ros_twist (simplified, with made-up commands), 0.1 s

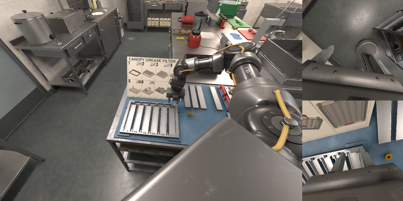R 478 -490 75, 10 -8 -99, -66 -75 0, 47. L 418 475 326, 0 0 -100, 0 -100 0, 110. Base. Head -35 48. Camera 115 -46 700, 55 -38 -74, -57 -82 0

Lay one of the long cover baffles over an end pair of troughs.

right_twist: {linear: {x: -0.073, y: -0.228, z: -0.002}, angular: {x: -0.07, y: -0.13, z: 0.00}}
right_gripper: {position: 0.047}
left_twist: {linear: {x: 0.000, y: 0.000, z: 0.000}, angular: {x: 0.00, y: 0.00, z: 0.00}}
left_gripper: {position: 0.110}
cmd_vel: {linear: {x: 0.000, y: 0.000}, angular: {z: 0.00}}
head: {pan: 0.00, tilt: 0.00}
